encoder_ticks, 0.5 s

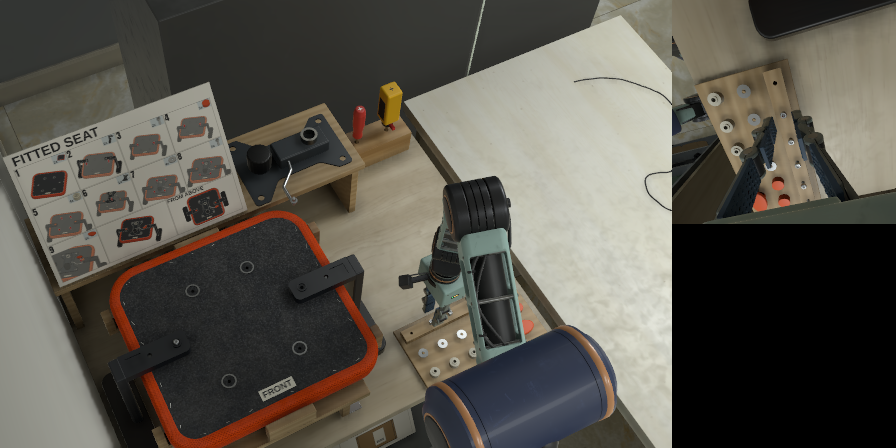R joints 12 47 -9 118 24 17 49, 416 -139 81, 0 0 -100, 100 1 0, 26. Torso joints 409. Base. Camera -265 526 1865, 46 -27 -84, -47 -88 3
2182,2578,1943,3394,2319,2240,2602,26,409,0,0,2048

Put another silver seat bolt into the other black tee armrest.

2203,2626,1966,3377,2327,2204,2589,26,410,0,0,2048
